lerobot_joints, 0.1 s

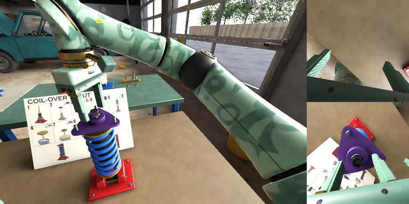R joints 123 16 -77 77 -134 142 147, 552 -66 327, 1 0 -100, -68 73 0, 58. L joints 118 53 -103 113 126 -101 111, 501 239 137, 0 0 -100, 35 -94 0, 110. Torso joints 180. Base. Head -33 30. Camera 218 -49 516, 73 -47 -50, -54 -84 0
{"right_j1.pos": 122.9, "right_j2.pos": 15.7, "right_j3.pos": -76.8, "right_j4.pos": 77.5, "right_j5.pos": -133.6, "right_j6.pos": 142.2, "right_j7.pos": 147.2, "right_grip.pos": 53, "left_j1.pos": 118.2, "left_j2.pos": 52.5, "left_j3.pos": -102.9, "left_j4.pos": 113.2, "left_j5.pos": 126.4, "left_j6.pos": -100.9, "left_j7.pos": 111.3, "left_grip.pos": 100, "t1.pos": 179.6, "forward.pos": 0.0, "left.pos": 0.0, "turn_left.pos": 0.0, "pan.pos": -32.5, "tilt.pos": 29.7}

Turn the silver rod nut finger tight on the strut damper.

{"right_j1.pos": 123.5, "right_j2.pos": 15.8, "right_j3.pos": -78.0, "right_j4.pos": 77.3, "right_j5.pos": -132.3, "right_j6.pos": 141.6, "right_j7.pos": 142.4, "right_grip.pos": 53, "left_j1.pos": 118.2, "left_j2.pos": 52.6, "left_j3.pos": -102.9, "left_j4.pos": 113.2, "left_j5.pos": 126.4, "left_j6.pos": -100.9, "left_j7.pos": 111.3, "left_grip.pos": 100, "t1.pos": 179.6, "forward.pos": 0.0, "left.pos": -0.1, "turn_left.pos": 0.0, "pan.pos": -32.5, "tilt.pos": 29.7}
